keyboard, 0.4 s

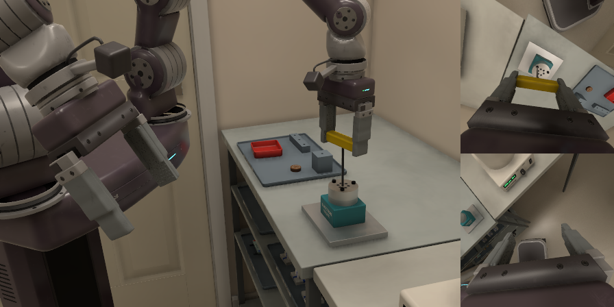R -109 223 433, 48 87 -10, -34 8 -94, 94. L 189 313 783, -1 100 0, -49 -1 87, 75. Base. Camera 503, -3 38 92, 100 7 0

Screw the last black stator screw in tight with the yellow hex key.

L> d3 s2 q51 x10
